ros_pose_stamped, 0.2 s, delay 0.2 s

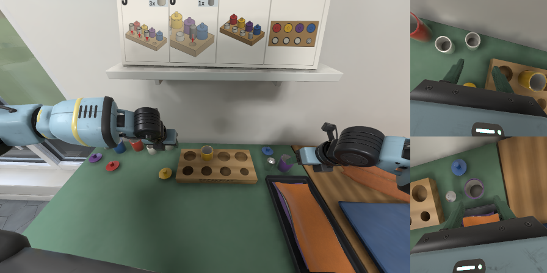R 550 -290 101, 46 5 -88, 11 -99 0, 66. L 570 224 96, 46 5 -88, 11 -99 0, 65. Base. Head 8 42. Camera 192 12 509, 74 10 -67, 14 -99 0
right_pose: {position: {x: 0.5497, y: -0.2902, z: 0.1008}, orientation: {x: -0.969, y: -0.052, z: -0.240, w: 0.011}}
right_gripper: {position: 0.0664}
left_pose: {position: {x: 0.5700, y: 0.2239, z: 0.0963}, orientation: {x: -0.969, y: -0.055, z: -0.240, w: 0.013}}
left_gripper: {position: 0.0647}
base: {forward: 0.0000, left: 0.0000, turn_left: 0.000}
head: {pan: 0.140, tilt: 0.733}

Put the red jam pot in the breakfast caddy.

right_pose: {position: {x: 0.5496, y: -0.2903, z: 0.1000}, orientation: {x: -0.970, y: -0.052, z: -0.239, w: 0.011}}
left_pose: {position: {x: 0.5769, y: 0.3070, z: 0.0916}, orientation: {x: -0.969, y: -0.056, z: -0.240, w: 0.013}}
left_gripper: {position: 0.0666}
base: {forward: -0.0001, left: -0.0001, turn_left: 0.000}
